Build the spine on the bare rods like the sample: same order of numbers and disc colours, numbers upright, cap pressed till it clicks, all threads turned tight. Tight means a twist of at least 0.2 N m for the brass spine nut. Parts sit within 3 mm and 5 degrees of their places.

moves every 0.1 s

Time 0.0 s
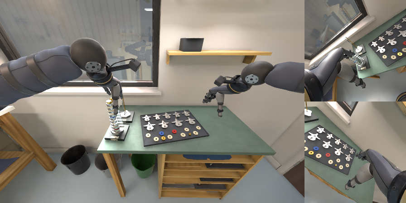C531 R574574351500600500487500599096t515488623i521606624m504606625r487607622l472604602e622520260 L464559337500600500513500401096t515512623i521394624m504394625r487393622l472396602e395534283 E493531

hold
Lm500502500
Li498500500m500519499r500511501l500502501
Li496500500m500544485r500542494l502524507
Li495500500m501554462r502563467l506554496
Lm502539457r503549448l507560468
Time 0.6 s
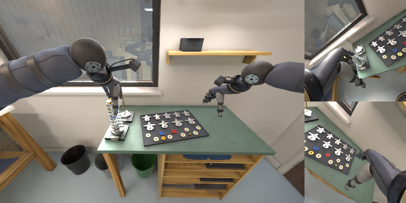C531 R574574351500600500487500599096t515488623i521606624m504606625r487607622l472604602e622520260 L464559337500600500513500401080t515512623i517394624m505441607r488440612l475426609e395534283 E493531

Li498500500m502516471l504536455
Lm501503489l501509466
Lm500501494l500499487
Lt500499500i500501500m500500495r500499495l501499494
L499498498t500491501i500509501
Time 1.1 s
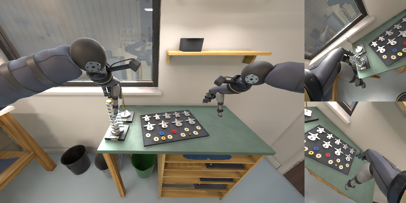C531 R574574351500600500487500599096t515488623i521606624m504606625r487607622l472604602e622520260 L464559337500600500513500401071t515512623i515395624m506457576r490461569l479461562e395534283 E493531

L497495496t500486501i500512501
L492493489t500486499i500515495
L486494480t500488493i500514489
L480495470500500499500t500487485i500513484
R499499499 L474494463t501490485i501510488
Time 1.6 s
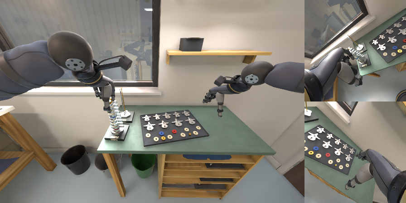C531 R574574351500600500487500599096t515488623i521606624m504606625r487607622l472604602e622520260 L459557331500600500513500401040t516492620i515417616m506456574r490460566l479461560e389534278 E493531

L472493459t500493490i500503494
L472492457t500496496i500503499
L474492458t500497498
L476492460499500501500t500499499i500504499e479501468
L480493467t500496499i501505498m500500497r500500498l500500498e484500472
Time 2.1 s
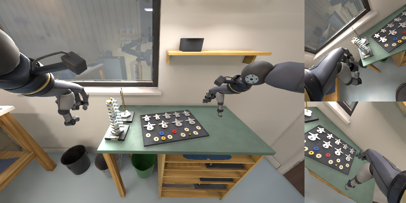C531 R574574351500600500487500599096t515488623i521606624m504606625r487607622l472604602e622520261 L445553309501600501513501401026t516482607i516426608m506456574r490460566l479461560e375536261 E493531

L485495476t500499500i500499500m500501500r499500500l499500500e489501479
L492497486m500500501r500500501l500500501
L497498495r500500501
hold
hold
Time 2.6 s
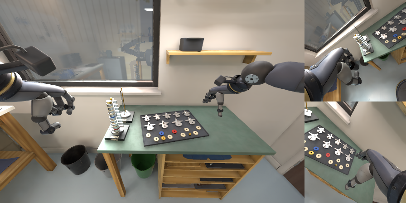C531 R574574351500600500487500599096t515488623i521606624m504606625r487607622l472604602e622519260 L439551300500600500513500401025t516480606i516425608m506456574r490460566l479461560e372536255 E493531

hold
hold
L500500501501501501500
L500500503502503501500
L500500506503505501500
L500499508504506502500
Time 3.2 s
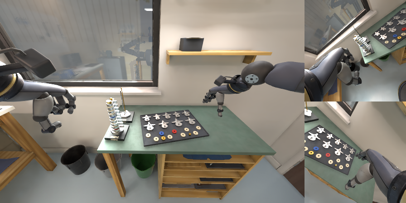C531 R574574351500600500487500599096t515488623i521606624m504606625r487607622l472604602e622519260 L439551301499600503509503400025t516480606i516425608m506456574r490460566l479461560e371537255 E493531

L500499510506507502500
L500498512507509503500
L499497513509510505500
L498496515510511506500
L497495517512513508500
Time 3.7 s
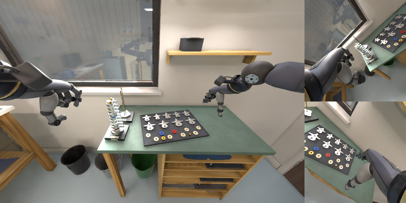C531 R574574351500600500487500599096t515488623i521606624m504606625r487607622l472604602e622519260 L439550308494599515494515401025t516480606i516425608m506456574r490460566l479461560e370540254 E493531

L497494519514514510500
L496493519515514511500
L495491520516515514500
L494488520518515517500
L493486520520514519500
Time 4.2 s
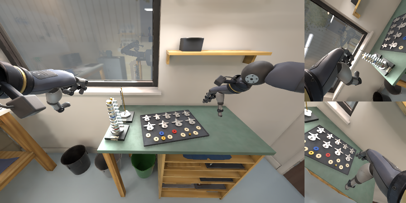C531 R574574351500600500487500599096t515488623i521606624m504606625r487607622l472604602e622519260 L436544321479585548459537417025t516480606i516425608m506456574r490460566l479461560e367545251 E493531

L492484519522514522500
L492482517523514526500
L492480514524513529500
L493477512526511532500
L494475509527509534500e495514490
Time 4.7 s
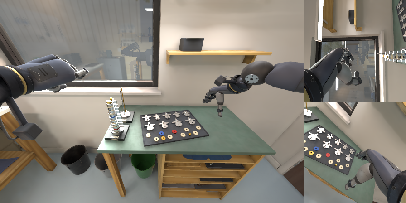C531 R574574351500600500487500599096t515488623i521606624m504606625r487607622l472604602e622519260 L431532331462539584422535448025t516480606i516425608m506456574r490460566l479461560e364551244 E493531

L496474504528508537500
L498475500529506540500
L502476495530504542500
L506477489531502544500e496510485
L510479485532501546500e497510485
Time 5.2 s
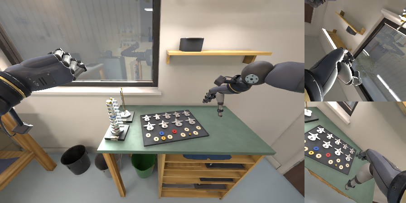C531 R574574351500600500487500599096t515488623i521606624m504606625r487607622l472604602e622519261 L431517331468470590406495465025t516480606i516425608m506456574r490460566l479461560e362557237 E493531

L514480479535499549500e496509482
L517482473538498550500
L520487468539498550500
L523497466539498550500
L525509467537498550500
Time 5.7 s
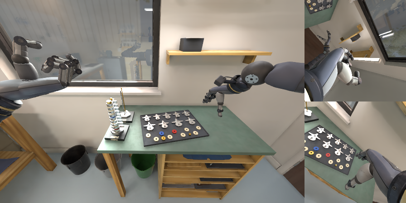C531 R574574351500600500487500599096t515488623i521606624m504606625r487607622l472604602e622520261 L444506313534415539443448437025t516480606i516425608m506456574r490460566l479461560e361560226 E493531

L531519469535501550500
L538523469531508547500
L542525470525515542500
L540527472521517539500e502494522
L533531475520516538500e502489522
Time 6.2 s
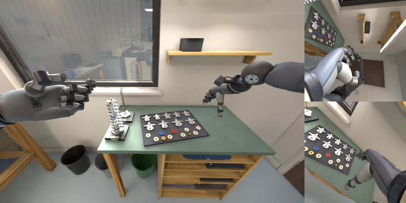C531 R574574351500600500487500599096t515488623i521606624m504606625r487607622l472604602e622519261 L464519296589456493471454416025t516480606i516425608m506456574r490460566l479461560e361559228 E493531

L523535480519514538500e504487523
L513537486517511538500e505487523
L504536493516508538500e505485521
L496534499515507537500e506483520
L490530503514505535500e506483517
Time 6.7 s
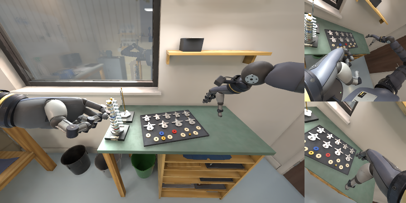C531 R574574351500600500487500599096t515488623i521606624m504606625r487607622l472604602e622519261 L472543288588537470482468407025t516480606i516425608m506456574r490460566l479461560e363552239 E493531

L485525506513503534500e506481514
L480520509511501533500e506481513
L477514511510499530500e507481511
L476509511510498528500e507482509
L475504511509498526500e507483508
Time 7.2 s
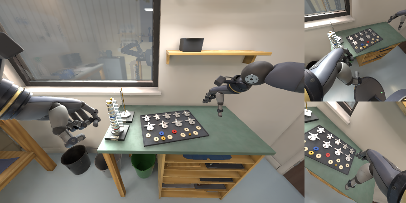C531 R574574351500600500487500599096t515488623i521606624m504606625r487607622l472604602e622519260 L459555293550585482496481402025t516480606i516425608m506456574r490460566l479461560e366542245 E493531

L476500510507497524500e506484507
L477497509507496521500e507484505
L479495507506496519500
L481494505505496516500
L484493504504496514500
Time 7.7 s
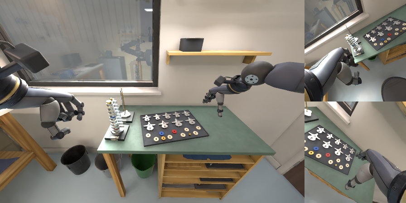C531 R574574351500600500487500599096t515488623i521606624m504606625r487607622l472604602e622520260 L446554298518598494507493400025t516480606i516425608m506456574r490460566l479461560e370534248 E493531

L487493504503497511500
L490494503503497509500
L492496501502498506500
L495498500501499504500
hold
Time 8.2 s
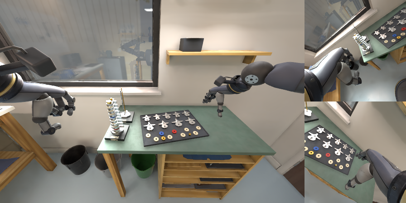C531 R574574351500600500487500599096t515488623i521606624m504606625r487607622l472604602e622520261 L439551300500600500513500401025t516480606i516425608m506456574r490460566l479461560e371531249 E493531

hold
hold
B500500497
L500499500 B500500491
B500500482
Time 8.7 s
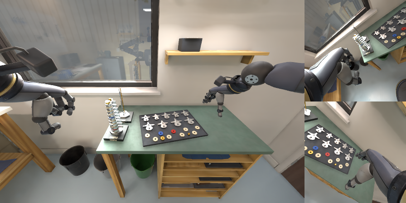C531 R574574351500600500487500599096t515488623i521606624m504606625r487607622l472604602e622519261 L439551300500600500513500401025t516480606i516425608m506456574r490460566l479461560e371531248 E493531

B500500473
R502500500 L502500500 B500500464
B500500457
R501500499 B500500450
B500500444
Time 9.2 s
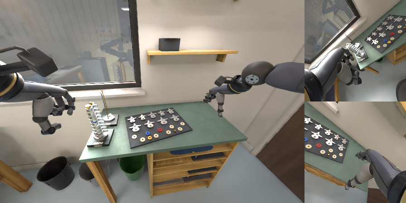C531 R574574351500600500487500599096t515488623i521606624m504606625r487607622l472604602e621520263 L440551300500600500513500401025t516480606i516425608m506456574r490460566l479461560e371531246 E493531

L500500500 B500500438
R501500500 B500500432
L501500500 B500500427
R501500499 B500500424
B500500422
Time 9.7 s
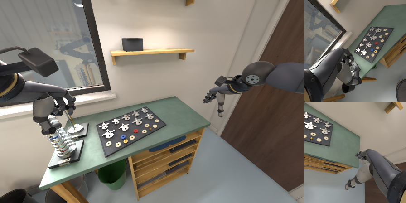C531 R574574351500600500487500599096t515488623i521606624m504606625r487607622l472604602e621520264 L440551300500600500513500401025t516480606i516425608m506456574r490460566l479461560e370531245 E493531

B500500419
L500500500 B500500418
B500500418
B500500419
B500500420
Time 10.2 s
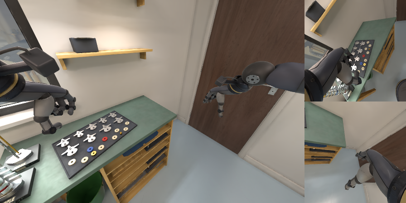C531 R574574351500600500487500599096t515488623i521606624m504606625r487607622l472604602e621520264 L440551300500600500513500401025t516480606i516425608m506456574r490460566l479461560e370531245 E493531

B500500422
B500500426
B500500431
B500500436
B500500441
